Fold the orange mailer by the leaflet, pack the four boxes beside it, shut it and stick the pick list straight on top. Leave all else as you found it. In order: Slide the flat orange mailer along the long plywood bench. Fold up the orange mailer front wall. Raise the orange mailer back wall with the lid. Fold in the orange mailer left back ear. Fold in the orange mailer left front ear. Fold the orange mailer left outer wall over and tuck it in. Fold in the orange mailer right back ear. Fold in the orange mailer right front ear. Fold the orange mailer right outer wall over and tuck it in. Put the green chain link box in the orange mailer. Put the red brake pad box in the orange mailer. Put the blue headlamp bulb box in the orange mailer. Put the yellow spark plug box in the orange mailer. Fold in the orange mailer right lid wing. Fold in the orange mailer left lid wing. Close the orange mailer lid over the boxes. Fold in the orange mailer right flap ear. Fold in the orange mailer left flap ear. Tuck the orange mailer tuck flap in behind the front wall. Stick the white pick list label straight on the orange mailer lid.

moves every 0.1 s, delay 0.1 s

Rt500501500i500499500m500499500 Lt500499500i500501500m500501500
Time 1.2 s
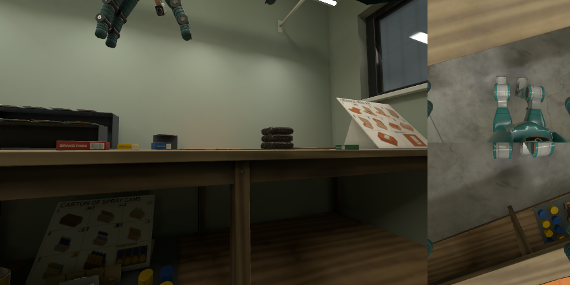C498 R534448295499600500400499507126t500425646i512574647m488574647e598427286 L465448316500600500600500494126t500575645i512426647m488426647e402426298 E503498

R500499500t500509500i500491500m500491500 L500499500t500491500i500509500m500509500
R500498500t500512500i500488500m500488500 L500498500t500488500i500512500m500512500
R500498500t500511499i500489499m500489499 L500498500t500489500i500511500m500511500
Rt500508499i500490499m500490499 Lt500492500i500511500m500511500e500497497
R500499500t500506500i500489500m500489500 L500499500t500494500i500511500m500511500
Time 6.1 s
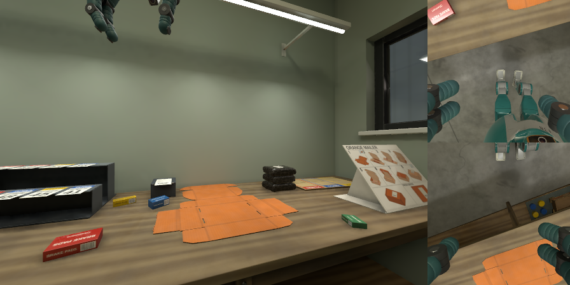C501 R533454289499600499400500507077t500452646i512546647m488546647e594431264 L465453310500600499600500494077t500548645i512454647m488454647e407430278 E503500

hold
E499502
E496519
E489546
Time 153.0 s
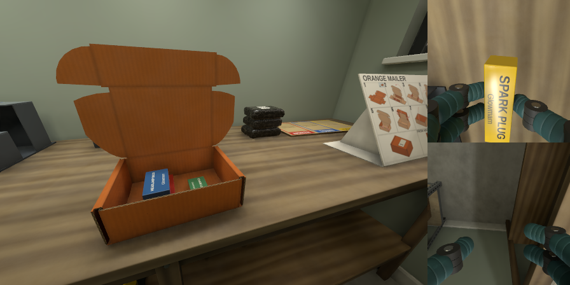C523 R613523287523597511459500591048t500467645i512533647m488532647e631443218 L372526302484598515513517402020t500520644i512483646m488483646e359451224 E498523

B503471565
B503475557
B502479547
B501485535
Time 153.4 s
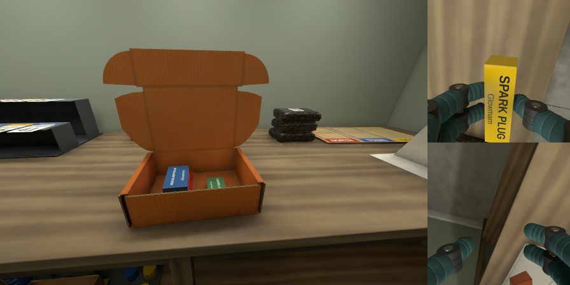C523 R613523287523597511459500591048t500467645i512533647m488532647e630443218 L372526302484598515513517402020t500520644i512483646m488483646e359451223 E498523

B500491521
B500497508
hold
hold
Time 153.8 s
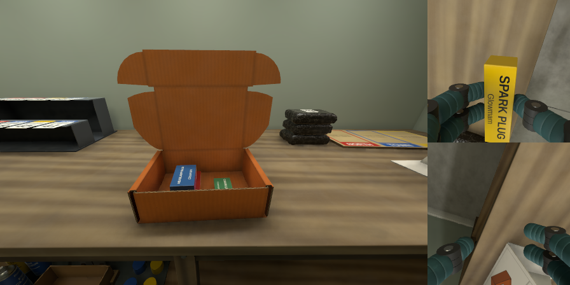C523 R613523287523597511459500591048t500467645i512533647m488532647e631443218 L372526302484598515513517402020t500520644i512483646m488483646e359451224 E498523

hold
hold
L522500502500508500500
L542501505500515500500
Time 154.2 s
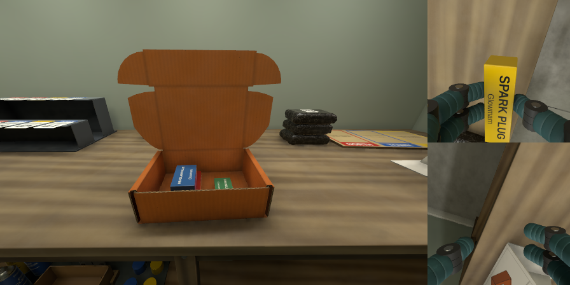C523 R613523287523597511459499591048t500467645i512533647m488532647e631443218 L375526302485598516509517402020t500520644i512483646m488483646e359452224 E498523

L550501506500518500500
L550500506500518500500
L550500506500518500500
L549501506500518500500
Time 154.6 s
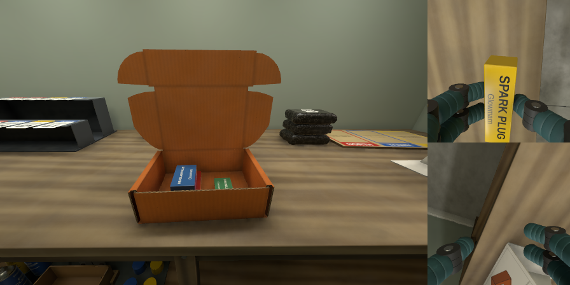C523 R613523287523597511459500591048t500467645i512533647m488532647e631443218 L397526304489597520482517403020t500520644i512483646m488483646e360455234 E498523

L549501506500518499500
L550501506500519499500e511507531
L550501506500519500500e513507533
L550501506500518500500e516508535
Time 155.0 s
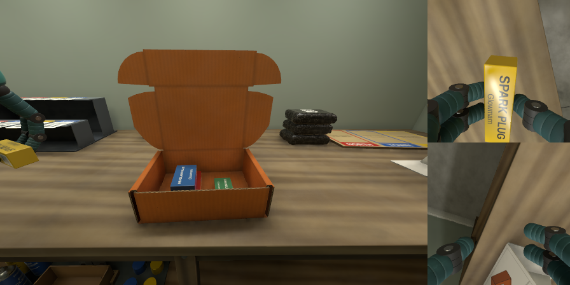C523 R613523287523597511459500591048t500467645i512533647m488532647e631443218 L417526306494597522458517411020t500520644i512483646m488483646e363458243 E498523

L550501506500518499500
L549501506500518499500
L549500506500518500500
L549501506500518500500
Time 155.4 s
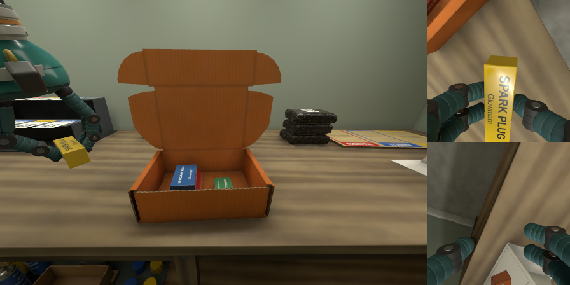C523 R613523287523597511459500591048t500467645i512533647m488532647e631443218 L441527309501598522433517428020t500520644i512483646m488483646e374463262 E498523

L550501507500518500500
L550501506500518500500
L549500506500518499500e533503528
L549500506500518499500
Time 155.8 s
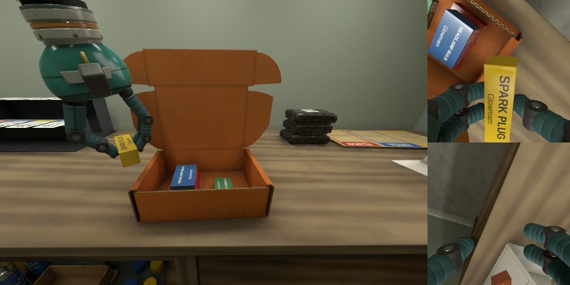C523 R613523287523597511459500591048t500467645i512533647m488532647e631443218 L463527311507598521416517449020t500520644i512483646m488483646e388466276 E498523

L549501506500518500500
L549502505500518500500
L550501506500518500500
L550500506500518499500
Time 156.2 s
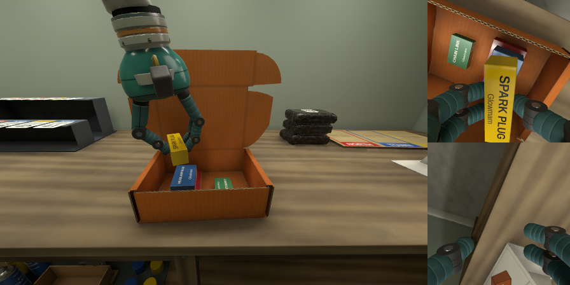C523 R613523287523597511459500591048t500467645i512533647m488532647e631443218 L485528314512598517405517473020t500520644i512483646m488483646e405469286 E498523

L549500506501518499500
L546500506501517500500
L529501503500510500500
hold
